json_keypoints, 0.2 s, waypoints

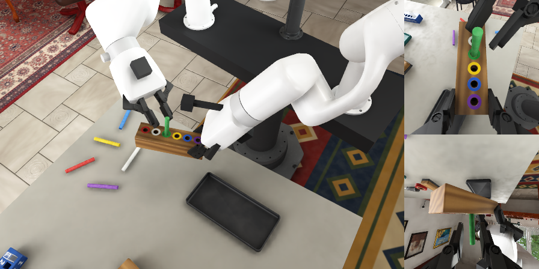R 602 70 179, 22 82 -53, -98 17 -14, 28. L 574 172 133, 39 -49 -78, -84 -53 -8, 49. Camera 849 477 747, -39 -42 -82, -68 73 -6
{"right": {"points": [576.1, -27.8, 242.9, 625.5, 66.4, 182.4, 578.6, 74.5, 175.8]}, "left": {"points": [527.9, 230.6, 226.7, 545.1, 153.2, 130.3, 603.5, 190.1, 136.0]}}

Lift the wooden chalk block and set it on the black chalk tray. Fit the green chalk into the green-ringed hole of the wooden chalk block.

{"right": {"points": [571.0, -55.7, 245.9, 626.2, 37.5, 186.2, 567.7, 47.7, 178.0]}, "left": {"points": [529.3, 235.3, 225.5, 550.1, 160.1, 129.6, 600.5, 191.4, 134.5]}}
